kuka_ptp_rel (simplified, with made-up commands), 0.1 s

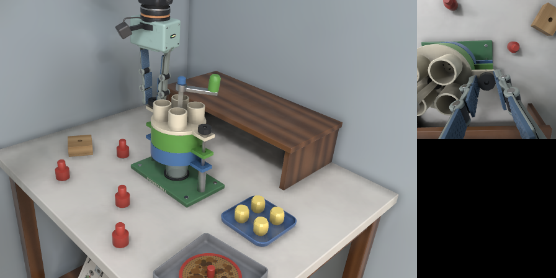R joints -6 36 7 83 -4 61 -1, 579 103 184, -1 0 -100, -26 97 0, 28. Torso joints 329. Base. Camera -9 -680 607, 62 63 -48, 73 -68 6

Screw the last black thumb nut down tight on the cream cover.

PTP_REL {A1 -2.03, A2 -0.28, A3 -2.81, A4 0.41, A5 1.57, A6 -0.49, A7 11.21}
GRIP(14.6)
